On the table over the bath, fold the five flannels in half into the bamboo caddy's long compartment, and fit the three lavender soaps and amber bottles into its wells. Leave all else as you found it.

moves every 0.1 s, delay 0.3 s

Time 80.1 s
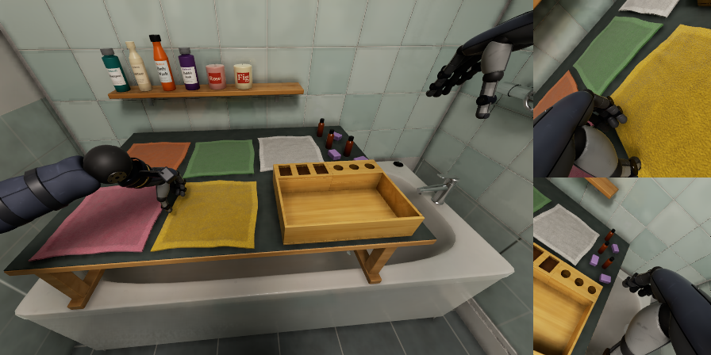C539 R593530347500600500495500600096t515488623i521606624m504606625r487607622l472604602e622503250 L438602353500600500482500402051t515486625i521420625m504420625r488419622l473417609e376559272 E497539

R505499498500501501500
R510499496501502501500
R515499494501503501500
R519499491501504502500
R523500489501505503500
R526501488501506504500e510514485
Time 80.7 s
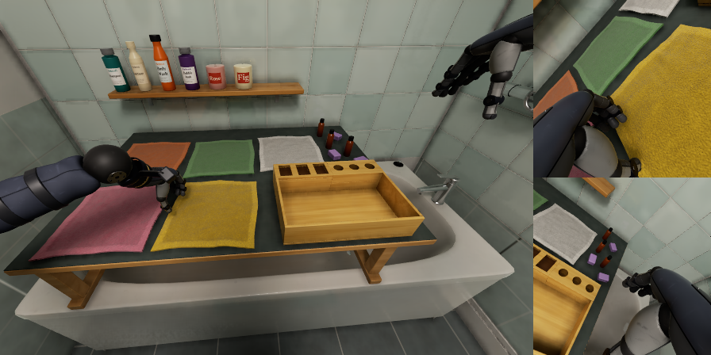C539 R597530345499600501498499600096t515488623i521606624m504606625r487607622l472604602e625505248 L438602353500600500482500402052t515486625i521420625m504420625r488419622l473417609e376559272 E497539

R529503487501506505500e511516484
R530506486501506505500e513520484
R529509486501505505500e515524485
R527512486501505506500e515528487
R525516487500505507500e514531490
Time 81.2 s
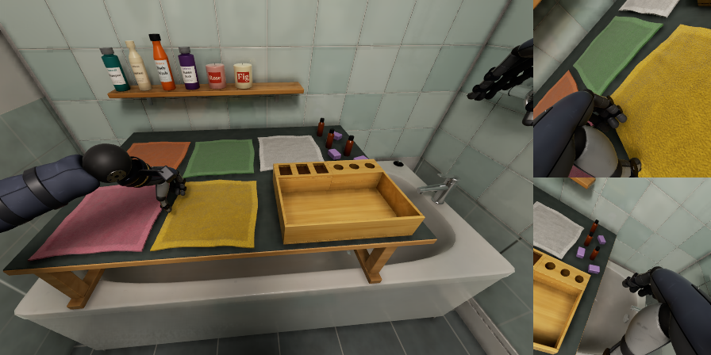C539 R611531339490599504509497600096t515488623i521606624m504606625r487607622l472604602e631513240 L438602353500600500482500402052t515486625i521420625m504420625r488419622l473417609e376559272 E497539

R521519489500503508500e513534493
R515521493500502508500
R509523497499501508500
R502524500499499508500
R495523504499497507500e507539514 L500500500
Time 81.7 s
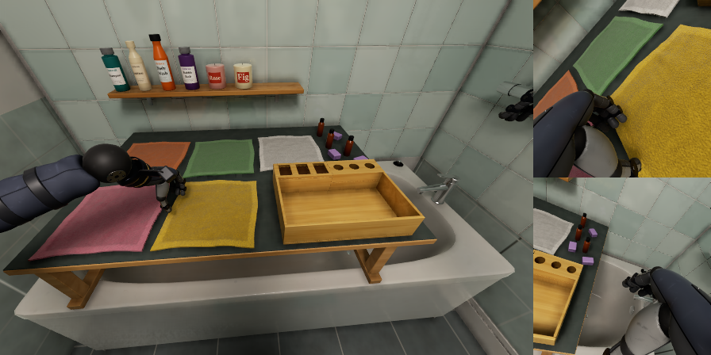C539 R623540332477597506516498599096t515488623i521606624m504606625r487607622l472604602e639532236 L438602353500600500482500402052t515486625i521420625m504420625r488419622l473417609e376559272 E497539

R487521509499495506500e504536521
R479518513499494505500e500532526
R473514516499492504500e498529531 Le499501500
R467508518500491503500e495524536
R460503519501490501500e492517539
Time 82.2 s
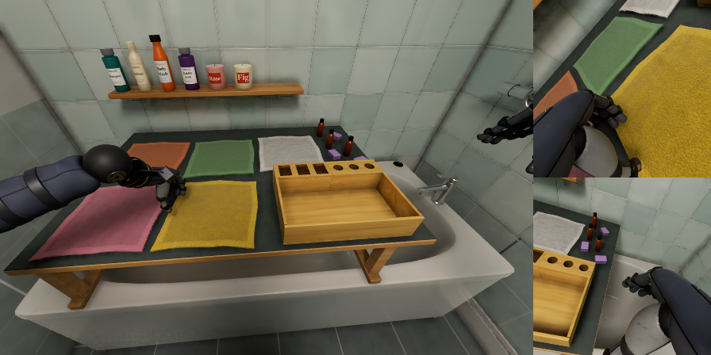C539 R618552336464593503510501599096t515488623i521606624m504606625r487607622l472604602e642551244 L438602353500600500482500402052t515486625i521420625m504420625r488419622l473417609e376559272 E497539

R454501520500490499500e489512541
R447498523499490498500e484506546 Le499498500
R438498525498491498500e480500549
R431499524498493498500e476495549
R429497521498494496500e472490548
